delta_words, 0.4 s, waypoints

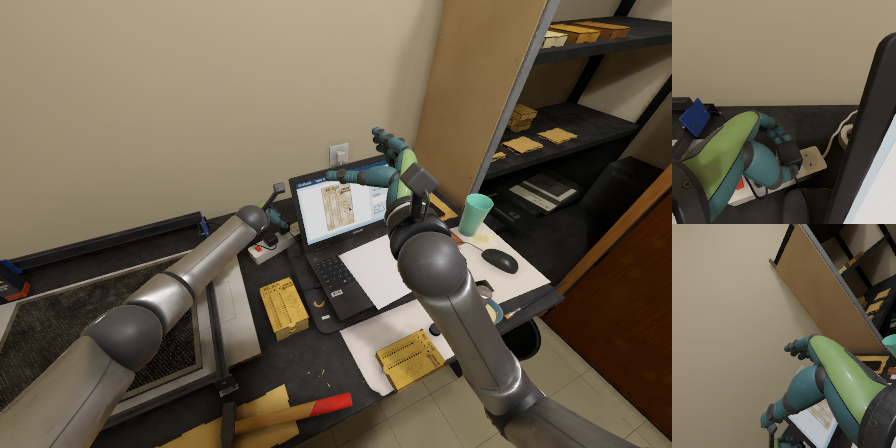R 34 228 407, -71 9 69, 66 -24 71, 96, tips 15 -12 123, 21 106 124, 4 106 125, -13 107 122, -28 104 102. L -176 594 649, 43 82 39, 66 1 -75, 34, tips 15 -21 124, 24 -70 126, 7 -70 125, -10 -42 56, -22 -42 51. Camera 697, 0 68 73, 100 0 0

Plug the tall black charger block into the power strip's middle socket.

R right 0 L left 2 down 5 away 1 cw 2 close 15t505462486i497520493m498519493r500501501l500500500
